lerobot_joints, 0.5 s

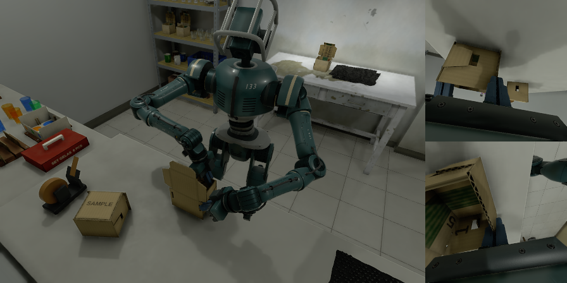R joints 82 23 -89 100 88 -68 -10, 429 30 73, 1 37 -93, -100 6 2, 2. L joints 60 28 -52 73 99 -77 -62, 547 62 87, -5 -74 -67, 100 -7 0, 3. Torso joints 491. Base. Camera 1003 312 782, -71 -34 -62, -43 90 0
{"right_j1.pos": 82.3, "right_j2.pos": 23.4, "right_j3.pos": -89.4, "right_j4.pos": 100.2, "right_j5.pos": 87.6, "right_j6.pos": -67.7, "right_j7.pos": -10.4, "right_grip.pos": 2, "left_j1.pos": 59.5, "left_j2.pos": 27.9, "left_j3.pos": -52.4, "left_j4.pos": 72.5, "left_j5.pos": 99.4, "left_j6.pos": -77.4, "left_j7.pos": -62.1, "left_grip.pos": 2, "t1.pos": 491.4, "forward.pos": 0.0, "left.pos": 0.0, "turn_left.pos": 0.0}

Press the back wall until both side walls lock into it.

{"right_j1.pos": 82.3, "right_j2.pos": 23.2, "right_j3.pos": -89.4, "right_j4.pos": 99.9, "right_j5.pos": 88.1, "right_j6.pos": -67.9, "right_j7.pos": -10.7, "right_grip.pos": 0, "left_j1.pos": 62.2, "left_j2.pos": 24.2, "left_j3.pos": -52.7, "left_j4.pos": 63.4, "left_j5.pos": 101.8, "left_j6.pos": -82.2, "left_j7.pos": -62.4, "left_grip.pos": 0, "t1.pos": 491.3, "forward.pos": 0.0, "left.pos": -0.1, "turn_left.pos": 0.0}
